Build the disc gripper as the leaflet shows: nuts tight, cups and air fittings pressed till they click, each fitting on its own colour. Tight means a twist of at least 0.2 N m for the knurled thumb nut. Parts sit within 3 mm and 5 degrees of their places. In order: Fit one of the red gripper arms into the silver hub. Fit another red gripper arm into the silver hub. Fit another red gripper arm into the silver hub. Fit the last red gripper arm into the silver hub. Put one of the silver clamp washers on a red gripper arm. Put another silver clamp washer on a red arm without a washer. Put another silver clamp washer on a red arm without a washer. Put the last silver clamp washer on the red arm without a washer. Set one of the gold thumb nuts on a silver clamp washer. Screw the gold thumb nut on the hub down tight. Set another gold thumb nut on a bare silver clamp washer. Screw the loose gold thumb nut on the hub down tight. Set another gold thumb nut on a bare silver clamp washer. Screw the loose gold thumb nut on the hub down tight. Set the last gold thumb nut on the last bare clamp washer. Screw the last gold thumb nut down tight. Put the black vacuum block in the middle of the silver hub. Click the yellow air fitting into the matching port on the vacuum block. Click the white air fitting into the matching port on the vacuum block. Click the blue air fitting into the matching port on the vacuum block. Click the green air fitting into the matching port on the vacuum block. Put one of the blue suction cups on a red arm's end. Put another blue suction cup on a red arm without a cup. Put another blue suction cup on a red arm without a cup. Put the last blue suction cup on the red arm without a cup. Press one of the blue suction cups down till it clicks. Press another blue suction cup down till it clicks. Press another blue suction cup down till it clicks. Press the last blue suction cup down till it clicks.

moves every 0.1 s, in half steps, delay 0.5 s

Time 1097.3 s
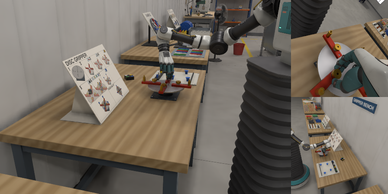C521 R534602599500600500517500401022t515526624i524563626m507562626r490540566l479539559e600555594

R502496497499600502500t503512497m500493497l501500498
R502496497501590503500r500500497l500500498
R502496497501586503500l500500498
R502496497499582502500t504513497r500501497l500500498
R502496497499582502500
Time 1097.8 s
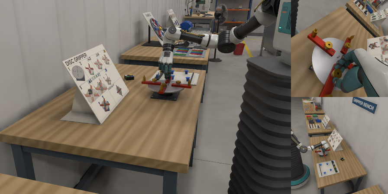C521 R534603600501600501468501405018t514529624i524563626m506563625r490540563l479539556e615554604

R501496496500584500500r500501498l500501498
R501496496502588501500
R501496496502594501500
R501496496502606501500t505513496r500501499l500501499
R501496496502618501500
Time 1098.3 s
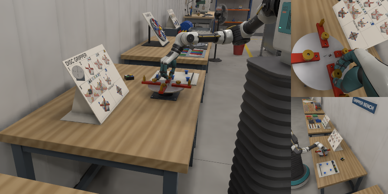C521 R534603600501600500411501454018t514529624i525562625m506562625r490540559l479540553e634546614

R501496496503626499500
R501496496501630498500r499502499
R501496496501630498500
R501496496501628498500
R501496496501620498500
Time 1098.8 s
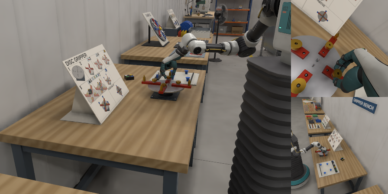C521 R534603600500600499404501529018t514529624i525562625m506563625r490541557l478541551e638564601

R499494494501604498500
R499494494501566498500
R501494496501530498500
hold
hold
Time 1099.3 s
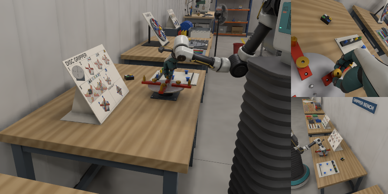C521 R535603600499600499480501598018t515529624i525562625m506562625r490543556l478541551e617579569

R499494497499496497500t503508498i498493498m500496498
R499494497498490499500t501503499i499497499m500498499
R499494497500472500500t500499500i500501500m500501500
R501496496500450500500t500497500i500503500m500503500
R499496497500418500500t500495500i500505500m500504500
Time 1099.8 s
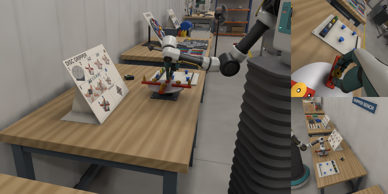C521 R535603600499600500529500596018t515529624i525562625m506562625r489543556l478541551e604576562

R501498498500392500500m500503500
R503496499500376500500t500499500
R504496498500372500500i500502500m500502500r500498504l500499503
R501496498500370500500r500499503
R502498497499372502500t500500501i499501500r500498507l501498506
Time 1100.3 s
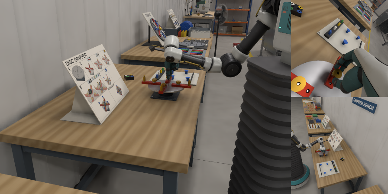C521 R534603599500600500512500599022t515528624i525564626m506565625r489543556l478541551e608577564

R502496497499380502500m500501500r500500504l501499503
R503496495497390501500r500500504
R501496496497400501500r500500502l500500502
R498496499497412501500r500500502
R497496501500420500500
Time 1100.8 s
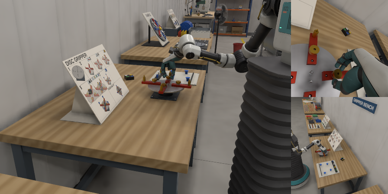C521 R534603600501600500423501563029t515525624i525569626m506569625r490542558l478541553e631574586

R499496502500422500500r500499501l501500502
R500498500498422499500
R500498500498420499500r500499501
R499496497498414499500
R499496497500404500500
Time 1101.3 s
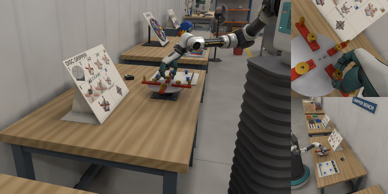C521 R535603599501600500403501477030t515524625i524570626m506570625r490541564l478539558e637549613

R499496497500396500500
R501498498500394500500
R502496497501400498500
R503496495501430498500
R502494497501468498500
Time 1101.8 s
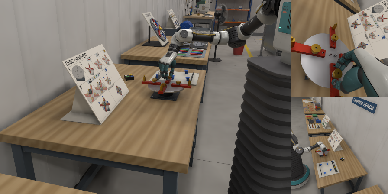C521 R534603600501600500439501421030t515524625i524570626m506570625r490540566l479539559e625550610

R504496501
hold
R504498498501500498500
hold
R501496498
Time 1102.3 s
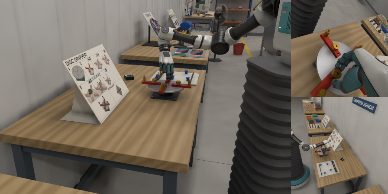C521 R534603599499600499514500401030t515524625i524570626m506570625r490540566l479539559e601555594

hold
hold
R504496498
Rt500505500i500495500m500496500
R504496498t500506500i500494500m500495500
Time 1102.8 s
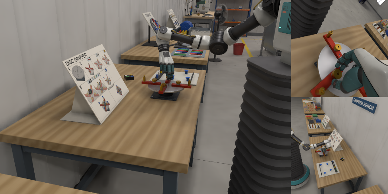C521 R534603599500600500518500402030t515524625i524570626m506570625r490540566l479539559e599555593

R504496501502502501500t500506500i500494500m500495500
Rt500501500i500494500m500495500
R504496498t500500499i500498500m500495500
R504496498500502500500t501506498i500497499m500499499
R504496498500506500500t502513497i499495498m500498498r500500499l500500499
R503496499500524500500t502518496i499493498m500496498r500500497l500500497
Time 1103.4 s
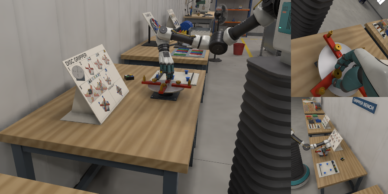C521 R534603600500600500518500402023t515527625i524565626m506566625r490540566l479539559e599554593

R504496498500544500500t502518495m500494497l501500497
R504496498501572503500i499492497r500500497
R504496498501598503500m500493497r500500497l501501498
R502496497499606502500t504515496l500500498
R502496497499598502500r500500497l500500498
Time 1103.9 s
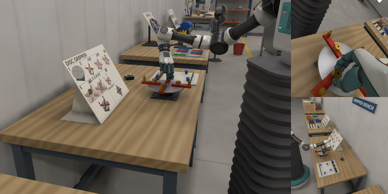C521 R534603600500600501514501401019t514528625i524563626m506564625r490540565l479539559e600555594

R501496498499590502500i498492498r500501497l500500498
R501496498500584500500
R501496496500582500500r500501498l500501498
R501496496501582503500
R501496496501584503500
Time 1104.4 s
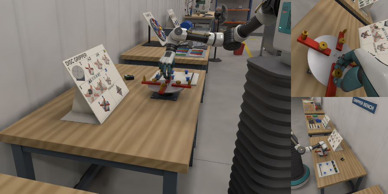C521 R535603600501600501447501415018t513530624i525563625m506564625r490540561l479540555e621552607

R501496496501586503500i498491497r500501499l500501499
R499496497502590501500
R499496497502600501500
R498496499503616499500r500501499
R500496500503626499500
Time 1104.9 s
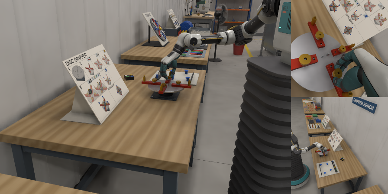C521 R535603600501600500405501470018t514530624i524563626m506564625r490541557l478541552e636547614

R500496500501630498500
R501496498501630498500
R501496498501632498500
R501496498504624498500
R501496498502610497500
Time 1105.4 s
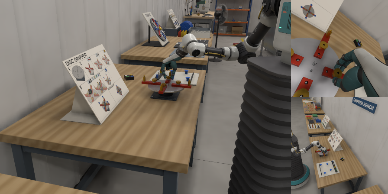C521 R535603600500600499415501552018t515530625i524564626m506564625r490542556l478541551e636568596

R501494498502580497500
R501494498501540498500
hold
hold
Ri499492498m500495498
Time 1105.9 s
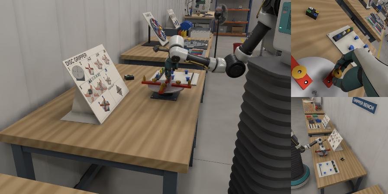C521 R534603599499600499504501600018t515529625i524563625m506563625r490543556l478541551e613578566

R503494499500496500500t501508498i499496499m500498499
R503494499500490500500t500499500i499500500m500501500
R503496499500472500500t500497500i500502500m500502500
R501496498502450501500t500496500i500504500m500504500
R504498498500418500500t500495499i500506499m500506500r500499502l500499501
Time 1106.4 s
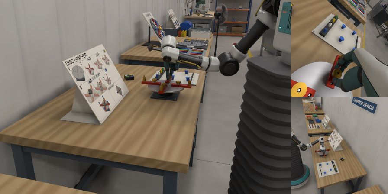C521 R534603599500600499529501596018t515529625i524563625m506563625r490543556l478541551e604575562

R504496498500392500500t500497500i500504500m500504501r500499504l501497503
R503496499500376500500t500499500m500502500r500497505l501498505
R501496498502370501500r500499506l501499503
R502496497500370500500t500501500l500500502
R501496496499372502500r500501503l500500502
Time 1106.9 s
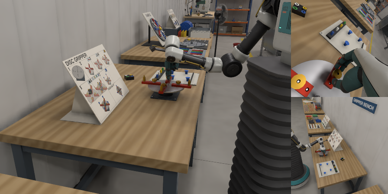C521 R534603600500600499506501600026t515525625i524566626m506566625r490543556l478541551e608577564

R501496496497378501500r500500502
R501498496497386501500r500500502l500500502
R499496494497400501500
R498496496497412501500l501500502
R498496499497420501500
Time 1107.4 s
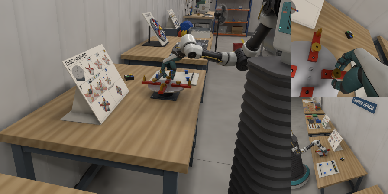C521 R535603600502600501417501555031t515524625i524569626m506569625r490541564l479539556e631574586

R500496500498422499500
R500496500498420499500
R498496499498418499500
R498496499497414501500
R499496497499404502500
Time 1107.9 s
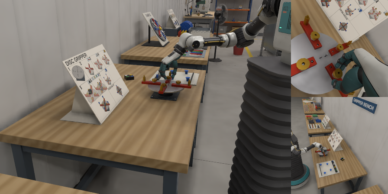C521 R535603599501600501405501470030t515524625i524569626m506569625r490541566l479539559e637550613

R501496498500394500500
R501496496501392498500
R501496496501402498500
R502496494501434498500
hold
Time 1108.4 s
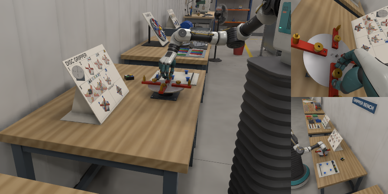C521 R535603600500600501446501416030t515524625i524569626m506569625r490541566l479539560e626550610

hold
R506496502501500498500
hold
hold
R499498497t500506500i500494500m500496501
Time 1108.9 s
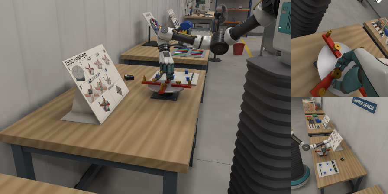C521 R534603599499600500517500401030t515524625i524569626m506569625r490541566l479539560e601555594

R499496497500502500500
R499496497t500506500i500494500m500495500
R501496498t500500499i500494500m500494500
R501496498500504500500i500499500m500494500
R501496498500510500500t500505499i499497499m500499499
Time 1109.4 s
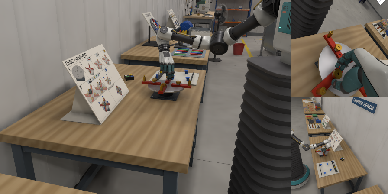C521 R535603600500600500518500402030t515524625i524569626m506569625r490541566l479539560e600555594

R503496499502528501500t501512498i499496498m500498498r500500499l500500499
R503498499502548501500t501516496i499493497m500496497r500500497l500500497
R503496499502578501500i499492498m500495498
R503496499499600502500i498491498m499494498r500500497l501500497
R504496498499606502500r500500497l501501497
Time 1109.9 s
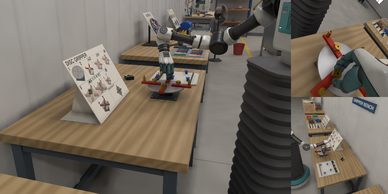C521 R534603599500600500516500401021t515527624i524563626m506563626r490541566l479539560e599555593

R502496497499598502500t503514496i498490497m500493497
R499496497499592502500r499500497l500500498
R499496497499586502500l500500498
R501496496501582503500r500501497l500500498
R501496496502580501500
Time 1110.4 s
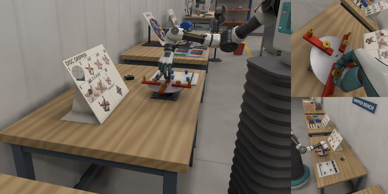C521 R534603600500600501459501409018t514530624i525564626m506564625r490541562l479539556e616554604

R501496496500584500500
R501496496500588500500t504514496r499501498l500501499
R499496497502594501500
R499496497502604501500
R499496497502620501500
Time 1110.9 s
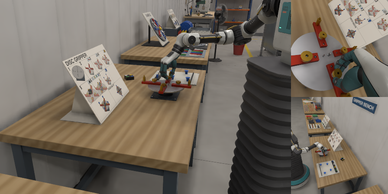C521 R534603600500600500408501461018t514530624i525563626m507563625r490541558l479540552e635547614

R498496499501628498500t504514496r500501499l500501500
R499496497501630498500
R499496497502632497500
R499496497502630497500
R499496497502618497500
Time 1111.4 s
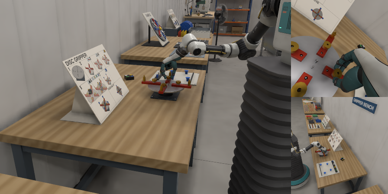C521 R535603600500600499408500539018t514530624i525563626m507563625r490542556l478541551e638564601

R499496497501602498500t504515496m499495498
R499494497501568498500
hold
hold
hold
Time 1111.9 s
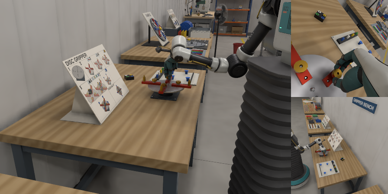C521 R534603600499600499491501600018t515529624i525562626m507562625r490543556l478542551e616579568

R499496497499498497500t503509498i499495499m500497499
R499496497498492499500t500501500i500499500m500499500
R499496497500472500500t500498500i500502500m500502500
R501496498500450500500t500496500i500504500m500504500
R502496497501416498500t501495500i500508500m500506500r500499502l500499501
R502496497499390497500i499506500m501505500r500498504l501498503
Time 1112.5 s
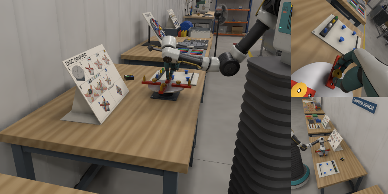C521 R534603600499600500529500596018t514529624i525562626m505562625r490543556l478542551e604575562

R504496498500374500500t501499500m501503500r500499503l501498505
R504496498500372500500r500499506
R502498497500370500500
R501498496500372500500r500499505l500500502
R501496496497380501500r500500502
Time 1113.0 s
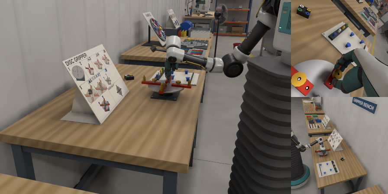C521 R534603600500600500498500600026t514525624i525567626m505567625r490543556l478541551e611578565

R501496496497388501500r500500502l500500502
R499496497497400501500
R499496497500412500500l501500502
R500496500500420500500
R499496502498422499500
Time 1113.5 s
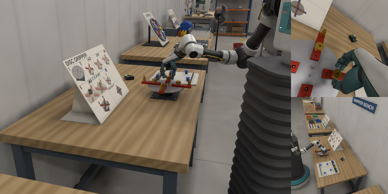C521 R534603600501600501411500546031t515524624i524570626m506570625r490540564l478539557e635570594

R499498502498420499500
R500496500498416499500
R501496498498414499500
R499496497500406500500
R499498497500396500500
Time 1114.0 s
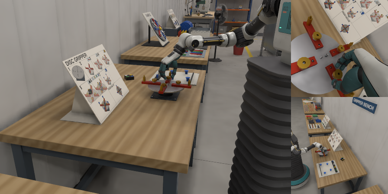C521 R535603599500600501406501465031t515524624i524570626m506570625r490540566l479539559e636548613

R499498497500394500500
R501496496499398497500i500499500
R503494495499430497500
R503494495501466498500
hold
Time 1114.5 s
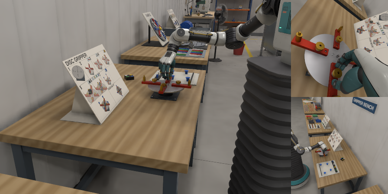C521 R534603600500600501452501412031t515524624i524570626m506570625r490540566l479539559e621552608

hold
R503496499501500498500
hold
hold
Rt500505500i500494500m500496500
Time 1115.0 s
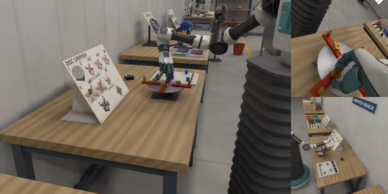C521 R534603599499600499517499402030t515524624i524569626m506570625r490540566l479539559e600554594

R504496498500502500500
Rt500505500i500494500m500495500
R504496498500502500500t500500499i500494500m500495500
R502496497500504500500i500499499m500495500
R504496498500510500500i500499499m500495500
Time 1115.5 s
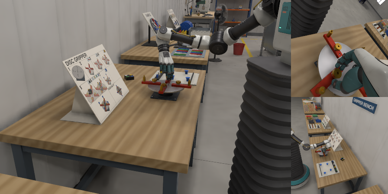C521 R534603599500600500518500402030t515524624i524569626m506570625r490540566l479539559e599554593

R503496499502526501500t501500500m500495500
R503496499502548501500t501505499i499495499m500499499
R503496499500578500500t501510498i499492498m500496497r500500497l500500498
R504498501500602500500t502515497i499491498m499494497
R504496501500606500500r500500497l501500497
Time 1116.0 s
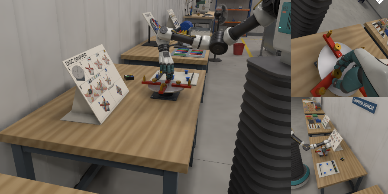C521 R534603599500600500516500401021t514526624i524563626m506563625r490540566l479539559e600555593

R504496498499598502500t503512497m499493497r500500497
R504498498499592502500i498491497l501501498
R502498497499588502500r500500497l500500498
R502496497499584502500l500500498
R503496495499580502500r500501497l500500498
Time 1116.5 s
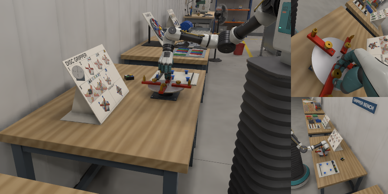C521 R534603600501600501468501405019t514528624i524562625m506562625r490540564l479539558e615554604

R503496495502584501500
R502496494502588501500r500501498l500501498
R501496496502594501500
R501496496500606500500r500501498
R502496497500620500500
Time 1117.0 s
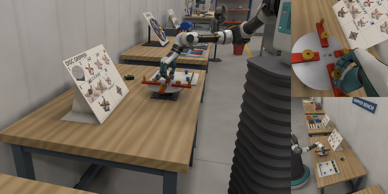C521 R534603600501600500411501455019t514528624i524562626m506562625r490540560l479540554e634547614

R501496496502626501500l500501499
R501496496503630499500t503512497r499501499
R501496496501630498500
R501496496501630498500
R499496494501620498500
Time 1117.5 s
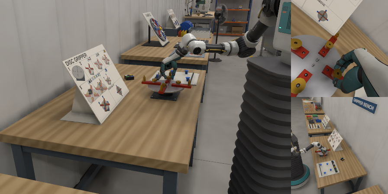C521 R534603600501600499404501530019t514528624i524562626m506562625r490541557l478541552e637564601

R499496494501604498500
R501496496501568498500
hold
hold
hold
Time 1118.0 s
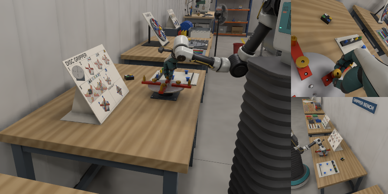C521 R535603600499600499480501598019t514528624i524562625m506562625r490543556l478542551e617579569

R499496497500498500500t502507499i499495499m500496499
R498496496500490500500t500501500i500499500m500499500
R499496497500472500500t500498500i500502500m500502500
R499496497500450500500t500496500i500504500m500504500
R501498498500418500500t500495500i500504500m500504500
